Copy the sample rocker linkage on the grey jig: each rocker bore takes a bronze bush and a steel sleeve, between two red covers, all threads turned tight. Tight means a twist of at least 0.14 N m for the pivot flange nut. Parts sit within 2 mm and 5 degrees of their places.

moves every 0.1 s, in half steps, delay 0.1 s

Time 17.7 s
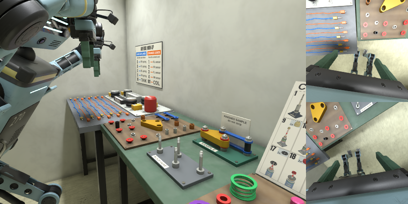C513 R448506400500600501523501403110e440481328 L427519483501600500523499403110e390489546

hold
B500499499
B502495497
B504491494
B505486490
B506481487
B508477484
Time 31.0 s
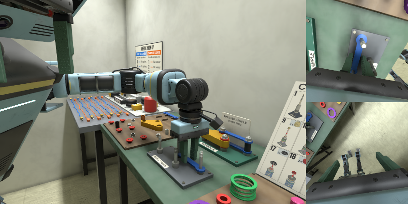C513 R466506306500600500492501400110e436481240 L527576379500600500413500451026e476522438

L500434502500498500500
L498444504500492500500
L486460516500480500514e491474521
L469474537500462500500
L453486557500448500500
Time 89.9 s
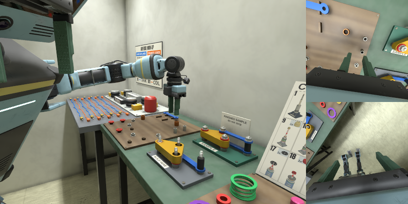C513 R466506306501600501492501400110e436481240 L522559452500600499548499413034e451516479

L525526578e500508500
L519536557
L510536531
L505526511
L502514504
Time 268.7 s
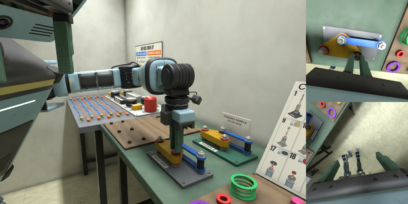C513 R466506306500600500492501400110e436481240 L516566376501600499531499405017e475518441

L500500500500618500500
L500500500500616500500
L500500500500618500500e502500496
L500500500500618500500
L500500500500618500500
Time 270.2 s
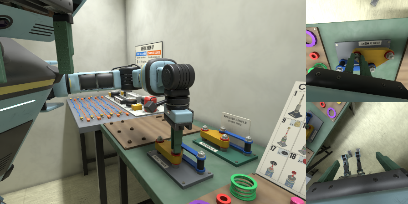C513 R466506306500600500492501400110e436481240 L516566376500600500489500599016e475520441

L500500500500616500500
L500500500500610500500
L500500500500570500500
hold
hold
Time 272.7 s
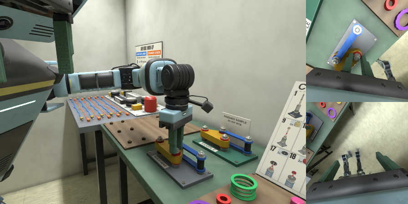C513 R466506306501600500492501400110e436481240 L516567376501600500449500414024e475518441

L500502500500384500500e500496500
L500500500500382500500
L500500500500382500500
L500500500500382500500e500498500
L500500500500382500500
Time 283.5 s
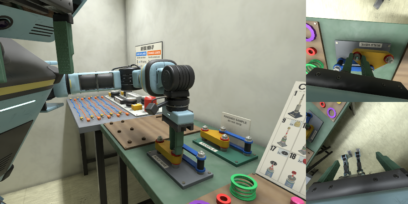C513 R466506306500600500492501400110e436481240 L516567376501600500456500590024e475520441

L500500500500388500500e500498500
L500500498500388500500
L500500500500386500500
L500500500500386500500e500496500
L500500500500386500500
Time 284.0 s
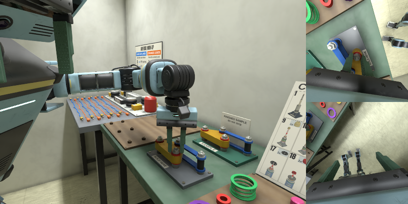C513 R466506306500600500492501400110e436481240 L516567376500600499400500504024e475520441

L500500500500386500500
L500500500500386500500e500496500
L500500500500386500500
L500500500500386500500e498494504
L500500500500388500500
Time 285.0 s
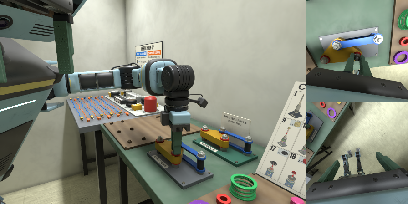C513 R466506306500600500492501400110e436481240 L516567376501600500504500400017e475518441

L500498500500612500493
L500498500500612500500
L500498500500612500500e500500500
L500498500500612500500
L500500500500614500500
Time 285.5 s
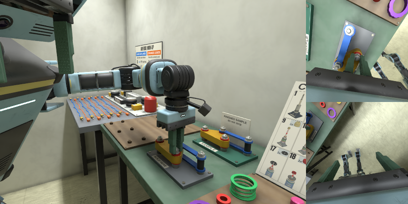C513 R466506306500600500492501400110e436481240 L516567376501600500416500446016e475519441

L500500500500612500500e500498500
L500500500500612500500
L500500500500612500500
L500500500500612500500
L500500500500612500500e500496500
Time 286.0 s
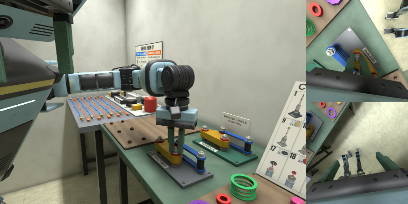C513 R466506306500600500492501400110e436481240 L516567376501600499412501547016e475520441

L500500500500612500500
L500500500500612500500
L500500500500612500500
L500500500500612500500e500498500
L500500500500608500500
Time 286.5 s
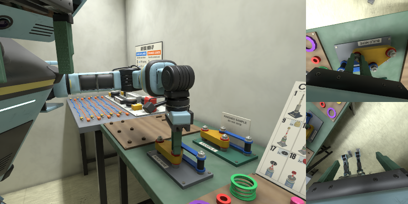C513 R466506306500600501492501400110e436481240 L516567376500600499498501600016e475521441

L500500500500590500500
L500500500500566500500
L500498500500544500500
L500498500500528500500
L500498500500516500500
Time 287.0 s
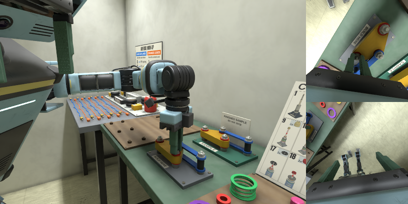C513 R466506306500600500492501400110e436481240 L516567376500600499559500581017e475521441

hold
hold
hold
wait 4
L500498500500504500500
L500498500500508500500
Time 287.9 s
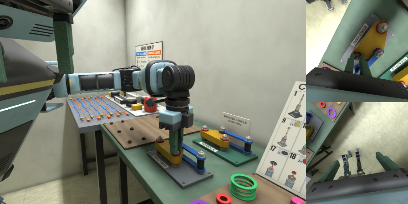C513 R466506306500600500492501400110e436481240 L516567376500600499562500578017e475521441

L500498500500510500500
L498498500500510500500
L498498500500508500500
hold
hold
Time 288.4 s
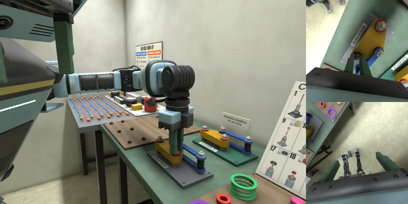C513 R466506306500600500492501400110e436481240 L516567376500600499566500575017e475521441

L500498500500502500510
L500498500500502500508
hold
hold
L500494500
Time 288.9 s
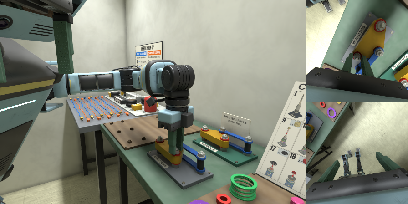C513 R466506306501600500492501400110e436481240 L516567376500600499567500574025e475521441

L500486500e500484498
L500470502500500500540
L500450502500500500540
L501432508500500500540
L504420517500500500540
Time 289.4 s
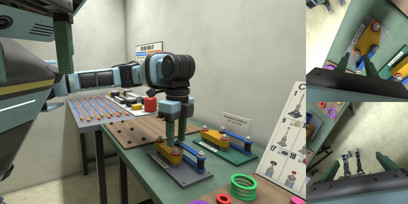C513 R466506306500600500492501400110e436481240 L516558376500600499567500574052e475517441

L505418523500500500540
L505430527500500500537
L503448525e493470507
L504468517
L503482508
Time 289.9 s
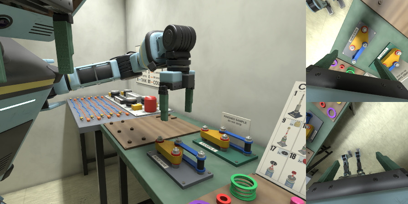C513 R466506306501600500492501400110e436480240 L517540382501600499567500574110e474508442

hold
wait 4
L500502500
hold
L500502500
hold
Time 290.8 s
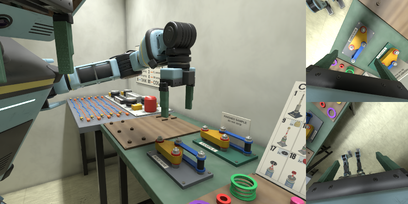C513 R466506306500600500492501400110e436480240 L517539383500600499567500574110e473507442

hold
hold
hold
hold
hold
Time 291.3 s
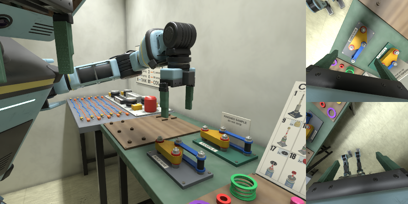C513 R466506306500600500492501400110e436480240 L517539383500600499567500574110e473507442

hold
hold
hold
hold
hold
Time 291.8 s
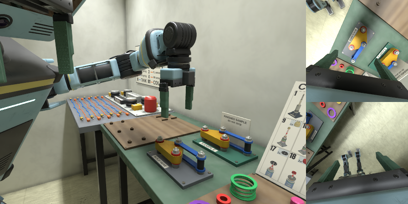C513 R466506306500600500492501400110e436480240 L517539383500600499567500574110e473507442

done
